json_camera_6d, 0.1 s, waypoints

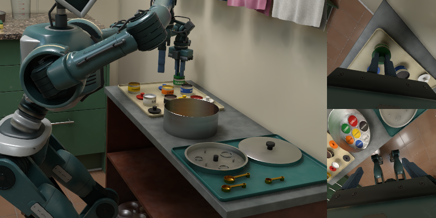R -7 -147 1554, -6 94 35, -1 35 -94, 110. L 75 -166 2232, -5 94 34, 78 25 -58, 16. Base. Camera 1441, 6 -94 -35
{"right": {"position": [-0.007, -0.147, 1.554], "rotation": [0.998, 0.060, 0.009, -0.012, 0.349, -0.937], "gripper": 0.110}, "left": {"position": [0.075, -0.166, 2.232], "rotation": [0.626, -0.241, 0.742, 0.779, 0.251, -0.575], "gripper": 0.016}, "base": [0.000, 0.000, 0.000]}

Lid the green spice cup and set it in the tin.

{"right": {"position": [-0.007, -0.147, 1.554], "rotation": [0.998, 0.060, 0.009, -0.013, 0.349, -0.937], "gripper": 0.110}, "left": {"position": [0.073, -0.146, 2.239], "rotation": [0.628, -0.237, 0.741, 0.776, 0.247, -0.580], "gripper": 0.000}, "base": [-0.001, -0.001, 0.000]}
